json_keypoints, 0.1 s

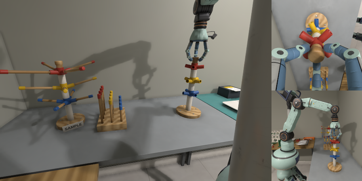R 500 -120 342, 0 0 -100, -84 54 0, 34, tips 0 -25 146, 21 12 147, -22 13 146. Base. Camera -135 335 401, 93 -16 -33, -18 -98 -2
{"arm": {"points": [499.8, -119.7, 462.5, 522.8, -134.0, 342.5, 477.2, -105.2, 342.4], "thumb": [0.0, -25.0, 146.1], "index": [21.2, 12.3, 146.5], "middle": [-22.0, 12.6, 146.2]}, "base": [0.0, 0.0, 0.000]}

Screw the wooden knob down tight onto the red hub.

{"arm": {"points": [499.8, -119.5, 462.3, 520.8, -132.7, 342.4, 479.3, -106.3, 342.3], "thumb": [0.0, -22.8, 146.1], "index": [16.3, 9.5, 146.1], "middle": [-20.2, 11.3, 146.2]}, "base": [-0.2, 0.1, 0.000]}
